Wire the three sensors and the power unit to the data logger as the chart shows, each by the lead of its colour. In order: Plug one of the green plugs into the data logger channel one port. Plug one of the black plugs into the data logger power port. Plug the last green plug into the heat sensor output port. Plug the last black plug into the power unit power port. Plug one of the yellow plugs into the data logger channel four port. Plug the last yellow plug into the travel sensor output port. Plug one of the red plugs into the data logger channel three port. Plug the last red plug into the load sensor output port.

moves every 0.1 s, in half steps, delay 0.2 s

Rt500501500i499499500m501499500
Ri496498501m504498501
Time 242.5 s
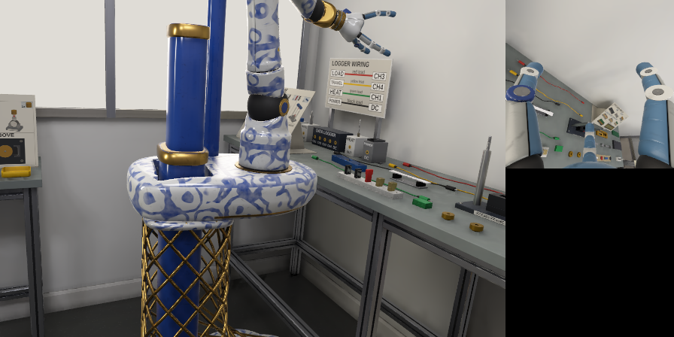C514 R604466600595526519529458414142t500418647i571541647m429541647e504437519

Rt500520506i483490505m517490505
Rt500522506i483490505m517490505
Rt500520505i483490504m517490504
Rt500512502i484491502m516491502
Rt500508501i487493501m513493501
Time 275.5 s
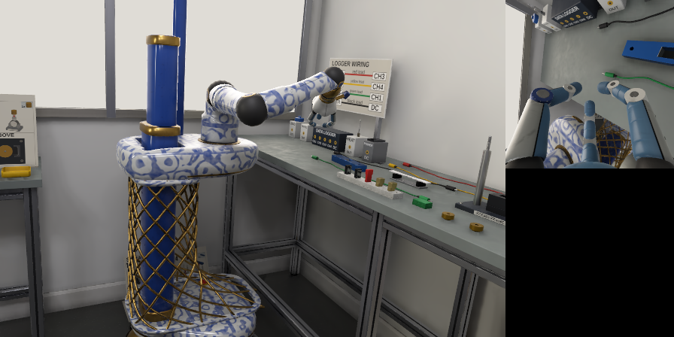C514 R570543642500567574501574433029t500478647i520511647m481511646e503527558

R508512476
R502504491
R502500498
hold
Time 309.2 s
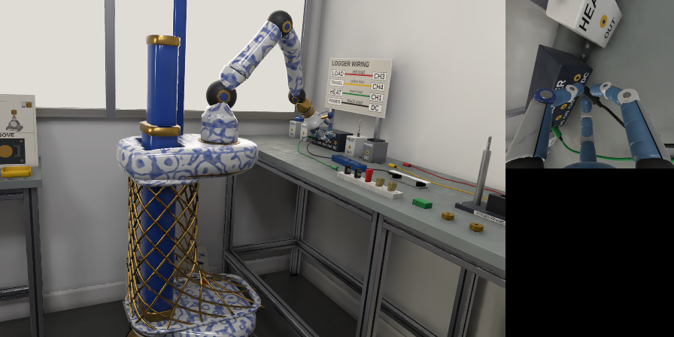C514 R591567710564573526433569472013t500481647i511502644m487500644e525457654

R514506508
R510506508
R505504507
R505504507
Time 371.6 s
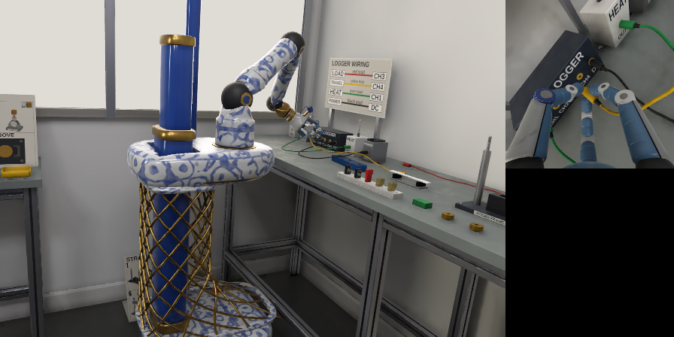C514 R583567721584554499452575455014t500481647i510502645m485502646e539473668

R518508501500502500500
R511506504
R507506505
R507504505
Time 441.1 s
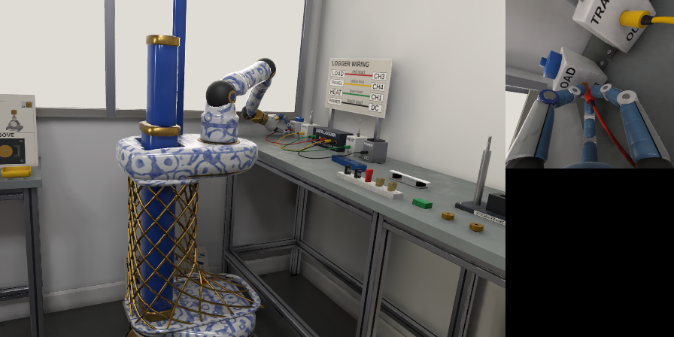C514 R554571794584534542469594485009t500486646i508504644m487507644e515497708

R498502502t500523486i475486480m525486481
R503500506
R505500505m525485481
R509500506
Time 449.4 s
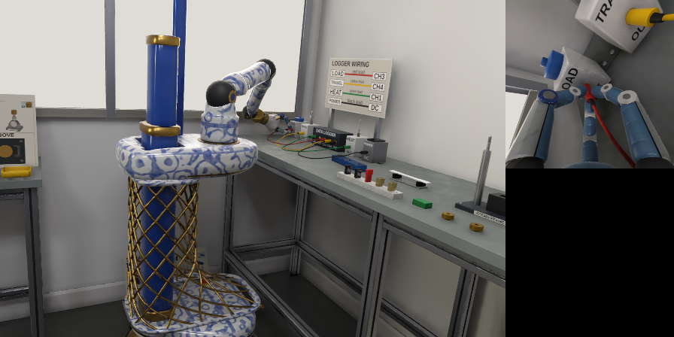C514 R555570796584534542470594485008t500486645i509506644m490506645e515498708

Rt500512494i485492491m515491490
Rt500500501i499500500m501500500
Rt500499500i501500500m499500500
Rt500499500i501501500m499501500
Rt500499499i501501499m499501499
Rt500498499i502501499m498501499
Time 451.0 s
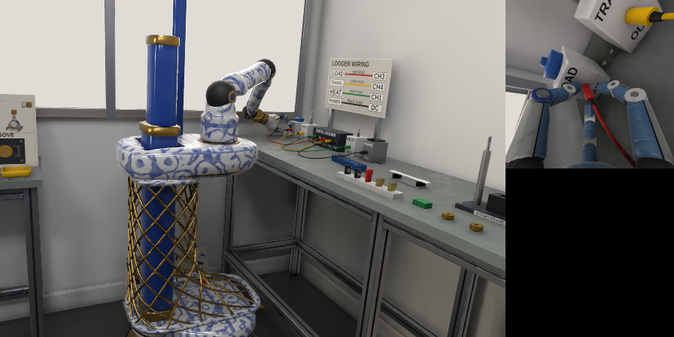C514 R554570796584535542469594485029t500478647i519511646m480511647e515497708

R484468493
R473454487
R464440480
R457430476
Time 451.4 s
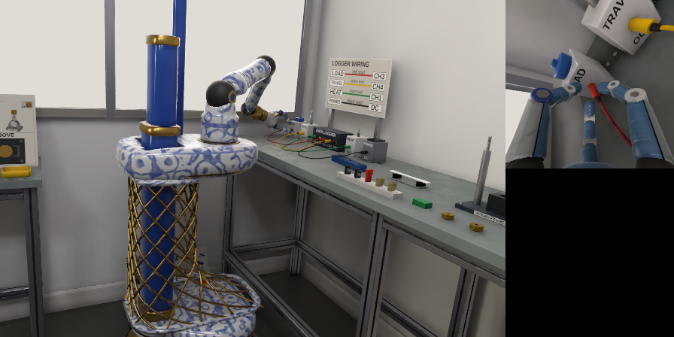C514 R551564794584534542469594485029t500478647i520511646m480511647e514492706

R452422474
R450416475
R450414475
R452412474
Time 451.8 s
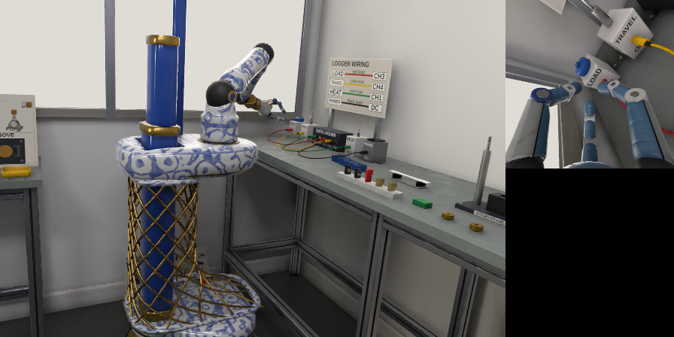C514 R541548789584534542469594485029t500478647i520511646m480511647e510479701

R457418478
R462428481
R473450487
R489476494
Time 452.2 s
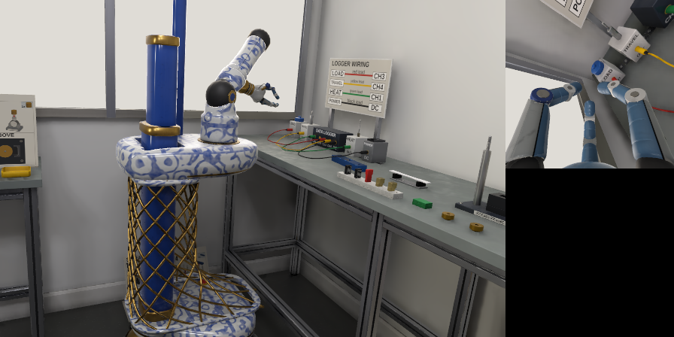C514 R531530784584534542469594485029t500478647i520511646m480511647e505467694

hold
hold
R500500498
R502500498
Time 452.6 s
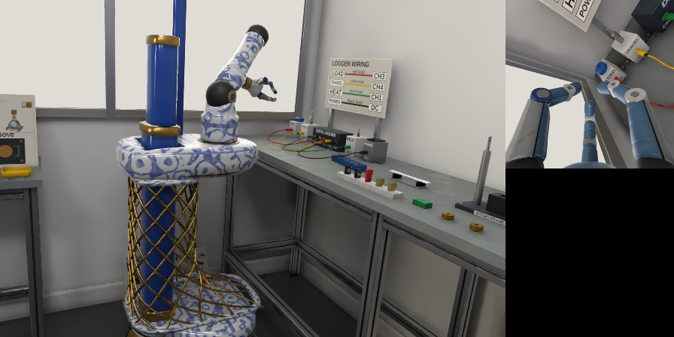C514 R530528783584535542469594485029t500478647i520511646m480511647e504465692

R505504495498500500500
R515512491493498503500e519502492
R525520483487498507500e532504486
R536528473483496509500e543504478
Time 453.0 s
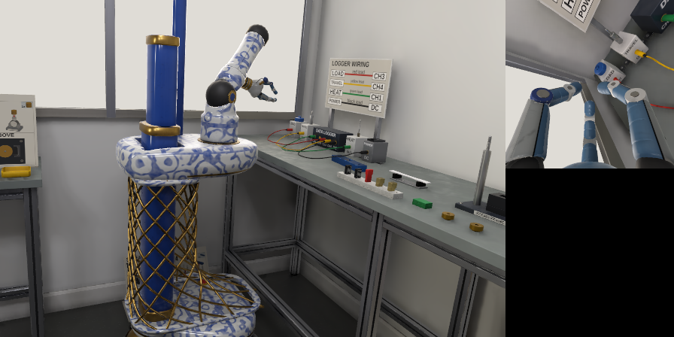C514 R531529782583536541468593482029t500478647i520511646m480511647e506465692

R542532465482494512500e549502468
R547534458478494514500e557502459
R550534452477490517500e564502449
R551532446477488519500e565502437
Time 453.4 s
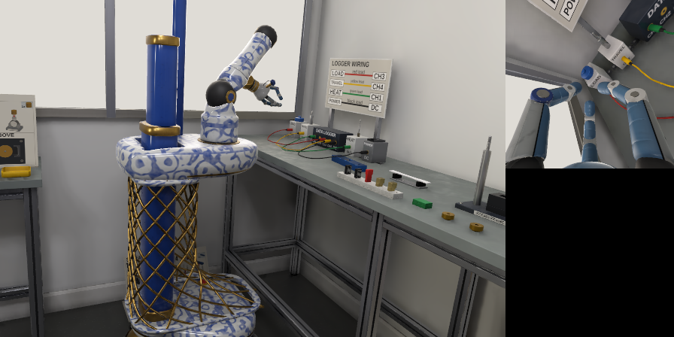C514 R539537775579548538462587469029t500478647i520511646m480511647e516466685

R549526438477486519500e567502424
R547518434479482518500e565504412
R542508431483478519500e561502401
R535500428487476517500e551502393
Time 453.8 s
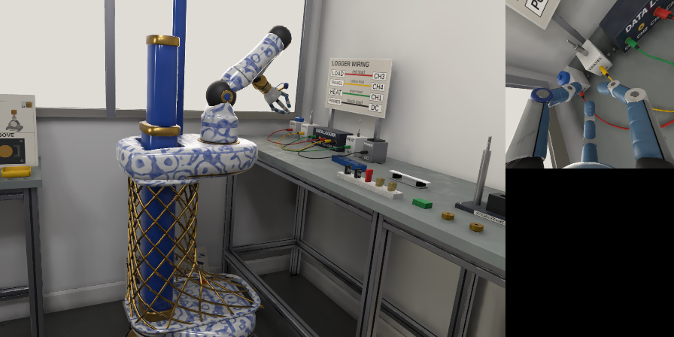C514 R549543763567564537455575451029t500478647i520511646m480511647e529467670

R527494426491476516500e541502386
R514496426496476519500e531506382
R502494426500476520500e522508380
R494486428503474518500e510508382
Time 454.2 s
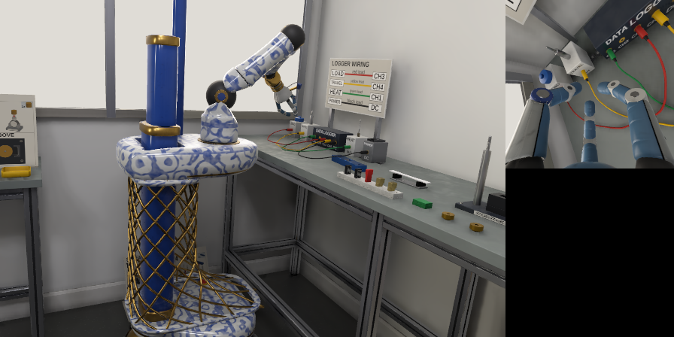C514 R554543747551575543456565438029t500478647i520511646m481511647e538467646

R491478432507476513500
R488472439510478508500
R488470447509480506500e482508404
R489470453511482502500e476506415
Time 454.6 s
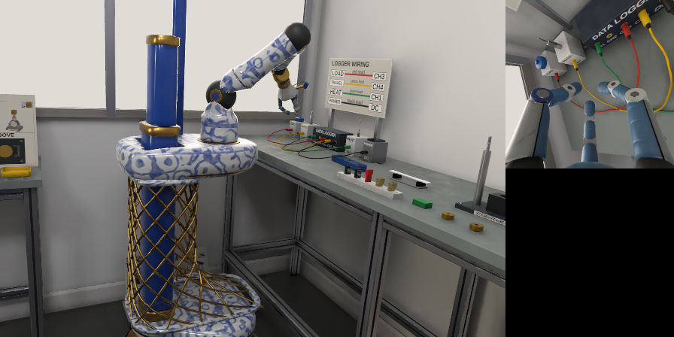C514 R552539733536576554462564434029t500478647i520511646m481511647e538468622

R488472459510486500500e476506427
R490476467508488499500e477506441
R491480475508490499500e479506455
R495486483506494499500e486504468
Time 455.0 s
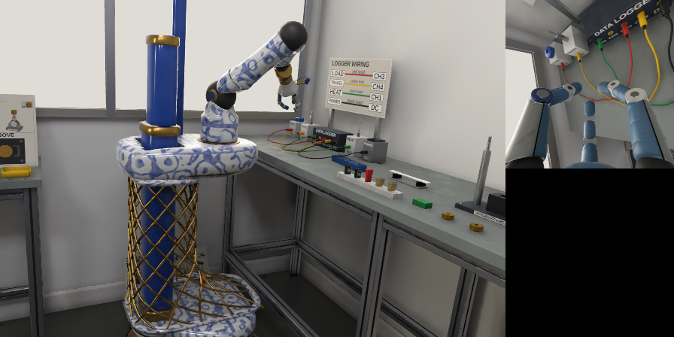C514 R549533724530573562469569434029t500478647i520511646m481511647e532469606

R496492491
R499498496500498500500
R500500500
hold
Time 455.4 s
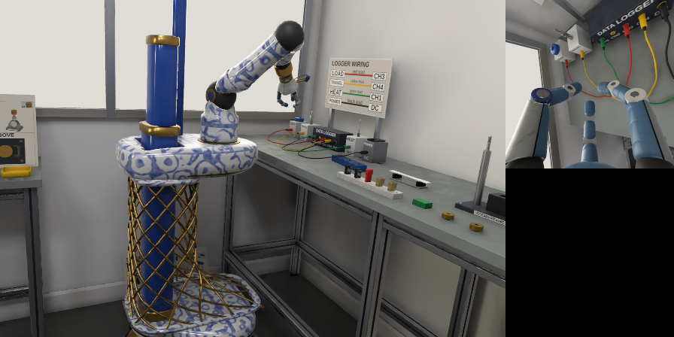C514 R548531722528571565472571435029t500478647i520511646m481511647e530470602

hold
R477500506496496501500t500497500i503502500m497502500
R452502515493490503500t500491500i508504500m492504500
R427504524489484504500t500489500i509506500m490506500
R411506527487482505500
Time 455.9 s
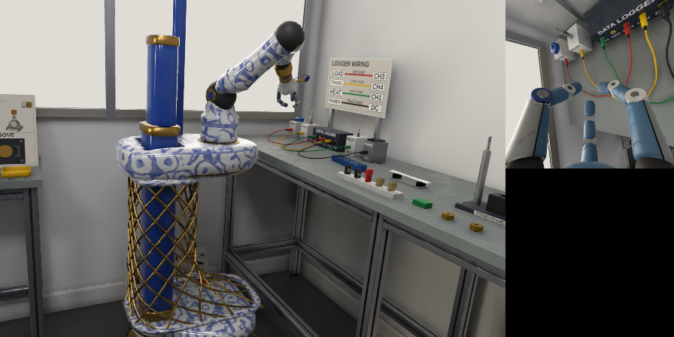C514 R545531723526572564473569433032t500476647i521512646m479512647e531469604

R402506529485480505500
R400506529485478505500i502501500
R402506529485478505500
R400506529484478503500
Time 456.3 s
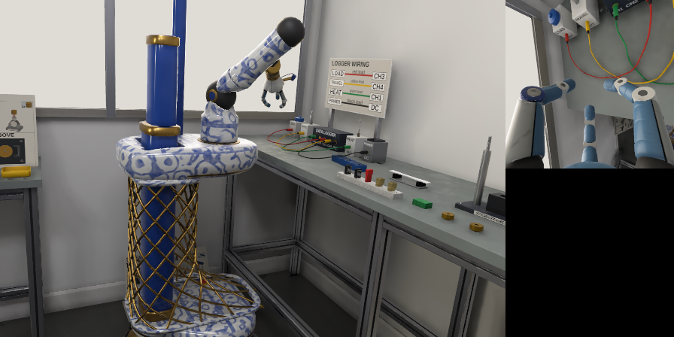C514 R526532729516579559481562424051t500466647i529517646m471517647e532464615

R400506531482478503500
R400506531482478503500
R400506531484478503500
R398508530484478501500
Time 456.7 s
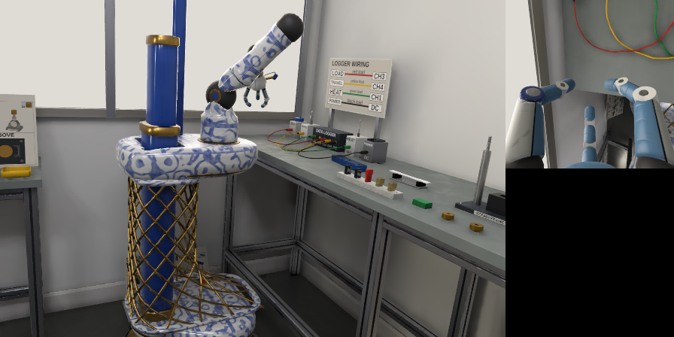C514 R504534735505586551492551415052t500466647i529517646m470517647e531460633

R399510525484478501500
R402514519484480501500
R405524506485482499500
R409534491485482499500
